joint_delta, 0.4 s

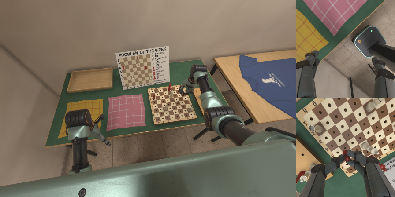R joints 33 14 54 17 -85 -69, 587 -353 109, 5 8 -100, 49 86 9, 2, tips 0 -10 144, 12 10 146, -12 8 146. L joints -11 -2 122 -2 -111 43, 345 231 158, 0 0 -100, -72 -70 0, 126, tips 0 75 145, 12 -74 147, -12 -74 147. Torso joints 861. Base. Head -9 57. Camera 122 -12 829, 53 -8 -84, -15 -99 0

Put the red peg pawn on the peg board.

R518491413492570482498t500511495i500490496m500493497 B500500500
